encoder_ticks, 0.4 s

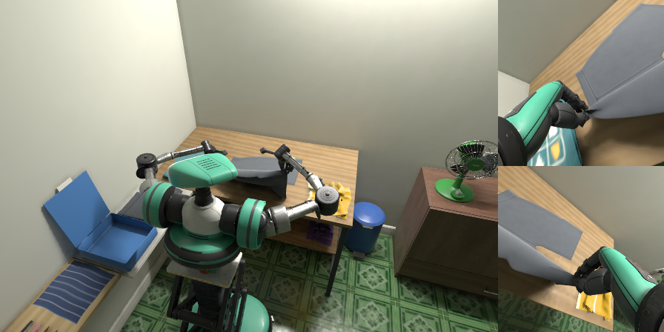R joints 117 63 -96 113 72 -76 58, 536 -231 243, -1 0 -100, 100 -9 -1, 0, tips 15 39 124, 20 52 126, 4 51 125, -12 47 122, -28 49 110. L joints 101 46 -96 92 65 -60 50, 625 177 137, -1 0 -100, -100 7 1, 1, tips 16 -37 125, 22 -53 126, 5 -54 126, -13 -48 122, -28 -49 109. Torso joints 232. Base. Camera -688 -430 1238, 75 24 -61, 28 -96 -3
3377,2764,952,3333,2862,1187,2704,0,15,39,124,20,52,126,4,51,125,-12,47,122,-28,49,110,3196,2575,951,3093,2786,1371,2616,1,16,-37,125,22,-53,126,5,-54,126,-13,-48,122,-28,-49,109,232,0,0,2048

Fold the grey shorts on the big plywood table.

3386,2694,950,3203,2890,1204,2645,0,20,75,106,19,32,117,5,42,120,-12,47,122,-28,50,110,3197,2529,965,3010,2817,1372,2565,0,20,-76,105,18,-30,116,5,-43,120,-12,-46,122,-28,-49,109,233,0,0,2048
